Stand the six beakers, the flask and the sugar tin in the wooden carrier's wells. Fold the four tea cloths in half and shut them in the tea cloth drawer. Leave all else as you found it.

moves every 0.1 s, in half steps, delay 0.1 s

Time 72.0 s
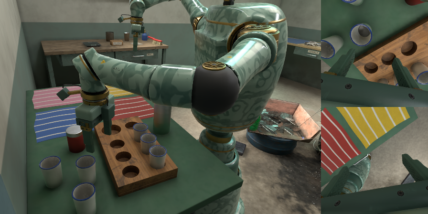C527 R466561548495600500489499599110e528485584 L459591372500600500532500595078e522533337

B513500500
B509500500
B506500500
hold
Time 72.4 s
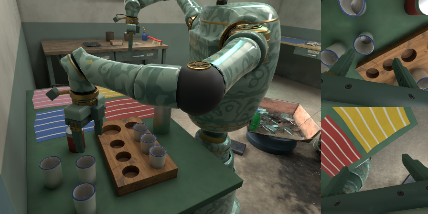C527 R460561548495600500489499599110e522485583 L453591371500600500532500595078e517533336

hold
hold
L500506496
L497516488
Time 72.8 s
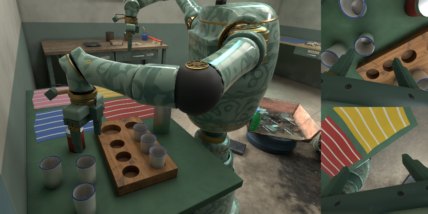C527 R459561548495600500489499599110e522485583 L453591371500600500532500595078e516533336

L493532477
L491546472
L492554476
L494558484
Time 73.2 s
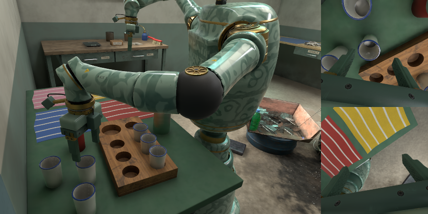C527 R459561548495600500489499599110e522485583 L452596368500600500532500595078e517535336

L498556490
L500552496
L500538500
L502524501
